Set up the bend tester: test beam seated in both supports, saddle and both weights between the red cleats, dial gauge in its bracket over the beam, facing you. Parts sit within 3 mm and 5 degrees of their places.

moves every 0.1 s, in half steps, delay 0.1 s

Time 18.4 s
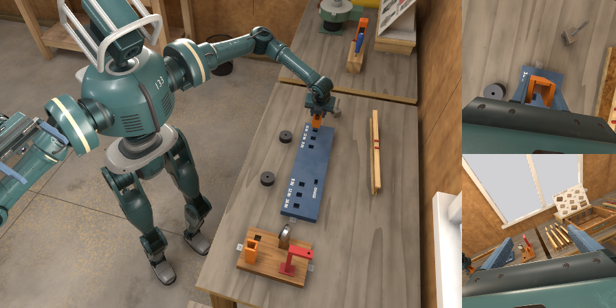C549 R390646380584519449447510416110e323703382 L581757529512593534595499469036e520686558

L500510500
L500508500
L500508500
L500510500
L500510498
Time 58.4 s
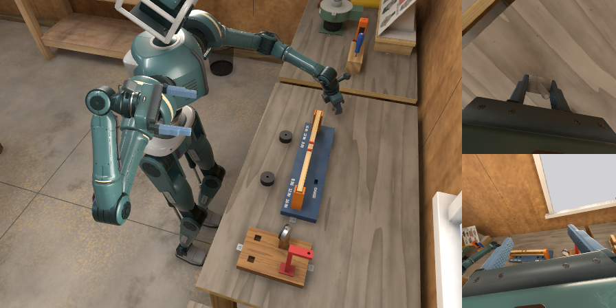C549 R469646415598519496494510401110e409703384 L610770555539592509520501402040e528708593

L491438432500544500500
L490446418500552498500
L489454414500554498500
L486464413498554500500
L485468413498556500500
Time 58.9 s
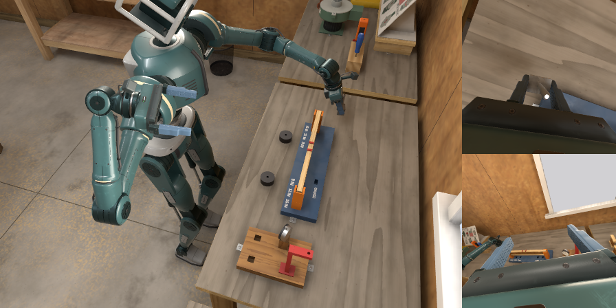C549 R469646415598519496494510401110e409703384 L607757533538592489473500404040e531704590

L481470416500556498500
L476470421500556498500
L469472425500556500500
L466472428500556500500
L460472432498556500500
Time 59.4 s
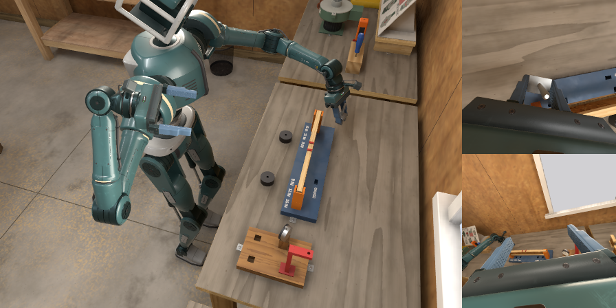C549 R469646415598519496494510401110e409703384 L600749511527592471427500432040e534702583

L455472435498556500500
L449470436500556500500
L443470438500554500500
L436470442500554500500
L431470445500556500500
